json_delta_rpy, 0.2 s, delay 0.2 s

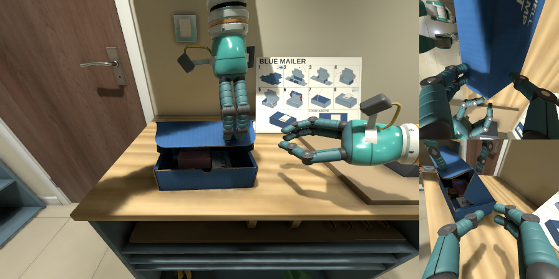R 461 -175 115, 59 75 -31, 80 -51 31, 16, tips 0 -17 145, 12 16 146, -12 16 146. L 462 -40 152, -5 -7 -100, 100 7 -5, 72, tips 0 45 145, 12 -44 147, -12 -44 146. Base. Head 0 31. Camera 198 0 276, 85 0 -52, 0 -100 0

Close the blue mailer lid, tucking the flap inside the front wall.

{"right": {"position": {"x": 16.8, "y": -2.7, "z": -1.3}, "rotation": {"roll": -8.0, "pitch": -3.2, "yaw": 12.6}}, "left": {"grip": 0.56}}
